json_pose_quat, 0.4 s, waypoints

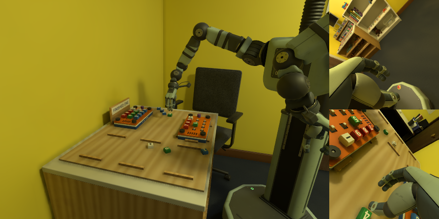R 407 -461 73, -1 0 -100, 80 61 -1, 33, tips 13 16 104, 20 61 105, 5 62 105, -8 34 55. L 358 237 152, 1 0 -100, 86 -50 1, 35, tips 12 -15 104, 20 -63 105, 6 -63 105, -9 -34 56. Base. Camera 948 436 433, -45 -83 -33, -88 48 0
{"right": {"position": [0.407, -0.461, 0.073], "rotation": [0.004, -0.444, -0.896, 0.003], "gripper": 0.033, "thumb": [0.013, 0.016, 0.104], "index": [0.020, 0.061, 0.105], "middle": [0.005, 0.062, 0.105], "ring": [-0.008, 0.034, 0.055]}, "left": {"position": [0.358, 0.237, 0.152], "rotation": [0.002, 0.867, 0.498, 0.003], "gripper": 0.035, "thumb": [0.012, -0.015, 0.104], "index": [0.020, -0.063, 0.105], "middle": [0.006, -0.063, 0.105], "ring": [-0.009, -0.034, 0.056]}, "base": [0.000, 0.000, 0.000]}

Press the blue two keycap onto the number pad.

{"right": {"position": [0.410, -0.526, 0.067], "rotation": [0.001, -0.745, -0.668, 0.004], "index": [0.020, 0.061, 0.106]}, "left": {"position": [0.358, 0.238, 0.151], "index": [0.020, -0.062, 0.105]}}
